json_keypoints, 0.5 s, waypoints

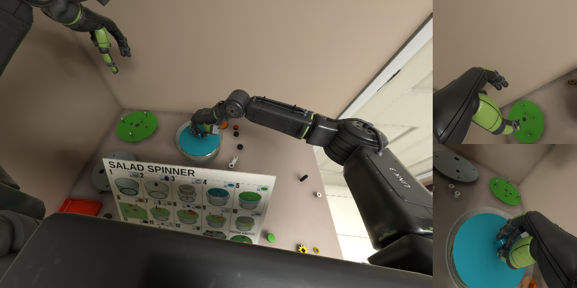R 462 130 108, -3 10 -99, 31 95 9, 7, tips 14 36 123, 28 64 126, 6 51 122, -10 43 56, -22 42 51. L 514 365 357, 1 -1 -100, -99 -11 -1, 71, tips 15 -4 125, 24 -88 125, 6 -91 125, -10 -40 66, -21 -39 59. Base. Head 9 56. Camera 94 13 609, 55 8 -83, 15 -99 0
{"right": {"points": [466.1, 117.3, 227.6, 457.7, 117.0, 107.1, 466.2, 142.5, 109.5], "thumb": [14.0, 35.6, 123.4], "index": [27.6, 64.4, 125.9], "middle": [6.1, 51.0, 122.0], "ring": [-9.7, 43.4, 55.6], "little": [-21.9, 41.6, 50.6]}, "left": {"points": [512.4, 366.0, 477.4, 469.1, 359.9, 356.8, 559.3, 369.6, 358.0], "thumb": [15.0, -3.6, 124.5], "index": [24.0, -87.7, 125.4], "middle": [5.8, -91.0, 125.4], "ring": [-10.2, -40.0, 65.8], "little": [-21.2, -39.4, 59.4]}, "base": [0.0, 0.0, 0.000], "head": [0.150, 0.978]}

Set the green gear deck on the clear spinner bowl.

{"right": {"points": [473.0, 97.4, 291.0, 461.5, 89.7, 170.0, 478.8, 128.1, 173.3], "thumb": [15.0, 28.4, 124.6], "index": [24.2, 66.9, 125.8], "middle": [6.1, 65.7, 125.1], "ring": [-9.6, 40.8, 65.4], "little": [-21.2, 39.5, 58.4]}, "left": {"points": [535.9, 401.7, 429.6, 516.4, 385.7, 308.8, 568.2, 411.6, 310.9], "thumb": [16.1, -27.6, 122.5], "index": [22.9, -72.8, 124.4], "middle": [5.8, -74.4, 123.4], "ring": [-10.3, -40.1, 65.7], "little": [-20.9, -39.3, 59.3]}, "base": [-0.1, -0.1, 0.000]}
